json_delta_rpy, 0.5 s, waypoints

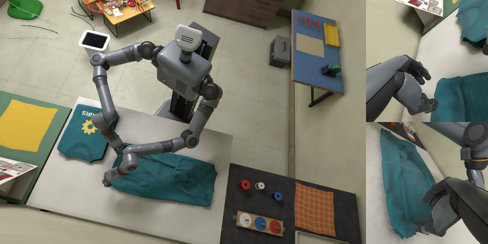R 580 -54 93, 5 16 -99, 31 94 17, 44, tips 17 17 124, 26 76 124, 6 77 124, -15 77 121. L 742 38 94, 17 11 -98, -79 61 -7, 44, tips 17 -17 123, 26 -77 124, 6 -77 124, -15 -77 121. Base. Camera 728 311 1324, -38 -12 -92, -56 82 13

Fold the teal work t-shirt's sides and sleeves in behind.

{"right": {"position": {"x": 9.2, "y": 18.4, "z": 14.0}, "rotation": {"roll": -0.9, "pitch": -0.1, "yaw": -5.6}, "grip": 0.46, "thumb": {"thumb_x": -0.1, "thumb_y": 0.1, "thumb_z": 0.0}, "index": {"index_x": 0.2, "index_y": 0.9, "index_z": -0.5}, "middle": {"middle_x": 0.0, "middle_y": -0.2, "middle_z": 0.3}, "ring": {"ring_x": 0.3, "ring_y": 0.1, "ring_z": 0.0}}, "left": {"position": {"x": -16.9, "y": 24.8, "z": 12.0}, "rotation": {"roll": -1.1, "pitch": 0.3, "yaw": 3.4}, "thumb": {"thumb_x": -0.3, "thumb_y": 0.8, "thumb_z": 0.2}, "index": {"index_x": -0.2, "index_y": -0.4, "index_z": 0.1}, "middle": {"middle_x": 0.0, "middle_y": -0.1, "middle_z": 0.0}, "ring": {"ring_x": -0.4, "ring_y": 0.0, "ring_z": 0.0}}}
